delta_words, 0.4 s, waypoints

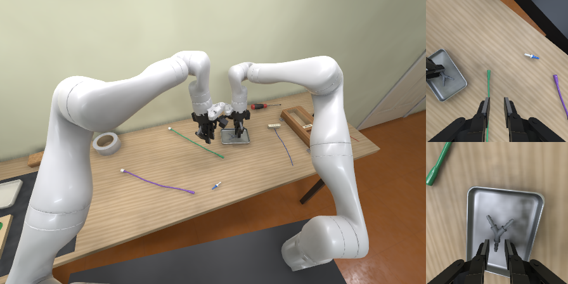R 132 668 636, 6 99 -16, -16 17 97, 26. L -14 555 501, 15 98 -9, -52 0 -85, 24. Camera 702, 0 76 65, 100 0 0

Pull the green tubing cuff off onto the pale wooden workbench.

R up 59 away 1 tipaway 0 L right 0
